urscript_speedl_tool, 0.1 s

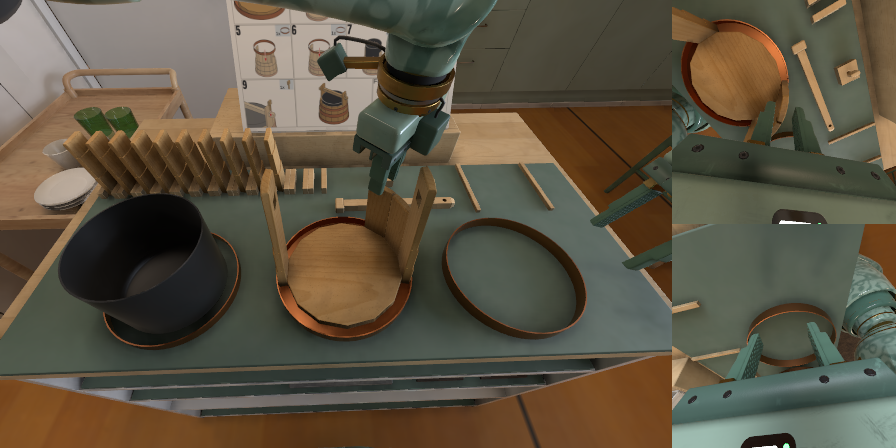R 385 310 219, -33 94 -1, 4 0 -100, 60. L 65 260 288, -6 99 10, 62 -5 79, 24. Base. Camera 413, 0 78 62, 100 0 0

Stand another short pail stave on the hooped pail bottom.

speedl(in_tool([0.000, 0.000, 0.000, 0.00, 0.00, 0.00]), a=5) # right
rq_move(116) # right
speedl(in_tool([0.048, -0.002, -0.064, -0.01, -0.07, 1.30]), a=5) # left
rq_move(199) # left
set_base([0.000, 0.000, 0.00])
